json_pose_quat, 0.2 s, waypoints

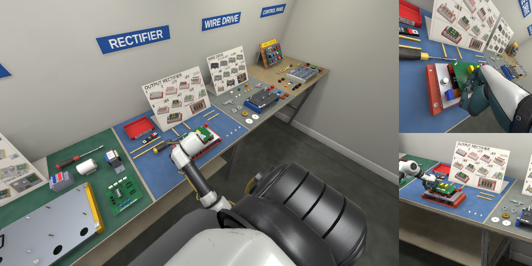R 423 -312 82, 6 -5 -100, 74 -66 8, 6, tips 17 32 106, 18 62 108, 6 43 74, -10 40 66, -21 39 59. Base. Head -39 48. Camera 52 -53 698, 52 -42 -75, -63 -77 0
{"arm": {"position": [0.423, -0.312, 0.082], "rotation": [0.037, 0.912, 0.409, 0.017], "gripper": 0.006, "thumb": [0.017, 0.032, 0.106], "index": [0.018, 0.062, 0.108], "middle": [0.006, 0.043, 0.074], "ring": [-0.010, 0.040, 0.066], "little": [-0.021, 0.039, 0.059]}, "base": [0.000, 0.000, 0.000], "head": [-0.685, 0.838]}

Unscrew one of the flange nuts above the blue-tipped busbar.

{"arm": {"gripper": 0.000, "thumb": [0.017, 0.037, 0.106], "index": [0.018, 0.057, 0.108], "middle": [0.006, 0.043, 0.075], "little": [-0.020, 0.039, 0.059]}}
